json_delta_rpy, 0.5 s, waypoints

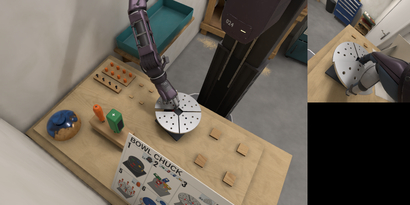R 435 -19 130, 0 1 -100, -4 100 1, 76, tips 12 -5 104, 20 84 105, 5 84 105, -8 36 47, -18 35 43. Base. Camera 781 266 854, -35 -38 -86, -75 66 2

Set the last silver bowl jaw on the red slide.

{"arm": {"position": {"x": -1.7, "y": 2.1, "z": -11.5}, "rotation": {"roll": 0.8, "pitch": 0.2, "yaw": 1.0}, "grip": 0.77, "thumb": {"thumb_x": 1.2, "thumb_y": 25.0, "thumb_z": 1.0}, "index": {"index_x": -0.7, "index_y": -13.4, "index_z": 1.8}, "middle": {"middle_x": 0.4, "middle_y": -12.5, "middle_z": -0.1}, "ring": {"ring_x": -0.1, "ring_y": 0.2, "ring_z": -0.2}, "little": {"little_x": 0.3, "little_y": 0.0, "little_z": 0.1}}, "base": {"forward": -0.1, "left": 0.2, "turn_left": 0.0}}
